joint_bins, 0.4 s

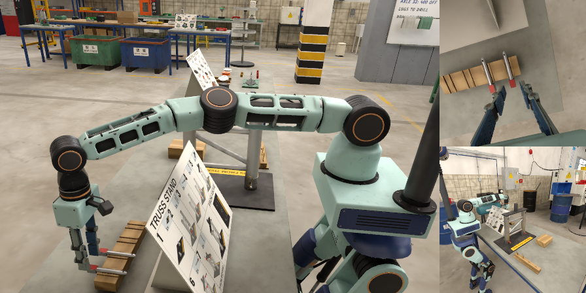R joints -2 85 63 38 -65 79 -143, 683 217 81, -2 0 -100, 3 100 0, 38. Torso joints 391. Base. Camera 322 783 671, 7 -90 -42, -99 -10 4

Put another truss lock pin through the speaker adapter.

128 129 127 127 128 127 128 71 128 128 128 128
